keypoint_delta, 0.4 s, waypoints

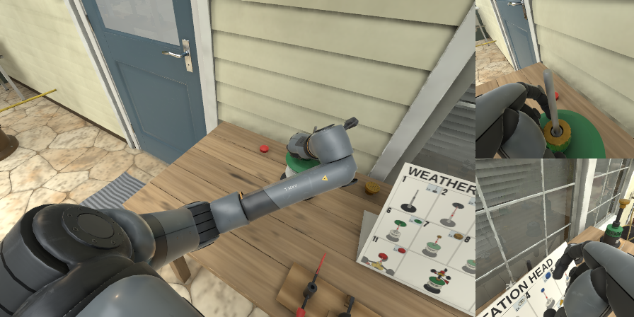R 581 320 172, -1 82 57, 99 9 -12, 25, tips 17 18 108, 26 74 109, 6 44 75, -13 40 67. L 223 483 518, 40 87 28, 66 -6 -75, 28, tips 17 -16 107, 27 -77 109, 6 -44 75, -13 -41 66. Base. Head 36 44. Camera 1402, 0 69 72, 100 0 0

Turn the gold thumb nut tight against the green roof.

R500500500495499500504500499t500500500i500500500m500500500r500500500 L512500489491502525468502513t500500500i500500500m500500499r500500500 B500500500
